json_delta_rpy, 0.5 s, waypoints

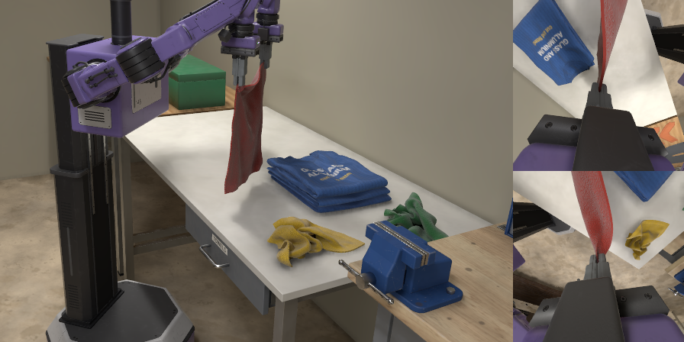R 460 -104 1189, 0 0 -100, 100 0 0, 4. L 462 144 1191, -1 0 -100, -100 0 1, 3. Base. Camera 930 -1586 1546, -25 90 -37, 96 28 5

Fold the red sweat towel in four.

{"right": {"position": {"x": 0.0, "y": 0.0, "z": 0.1}, "rotation": {"roll": 0.0, "pitch": 0.0, "yaw": 0.1}, "grip": 0.00}, "left": {"position": {"x": -0.1, "y": 0.0, "z": 0.1}, "rotation": {"roll": 0.0, "pitch": 0.0, "yaw": -0.1}}}
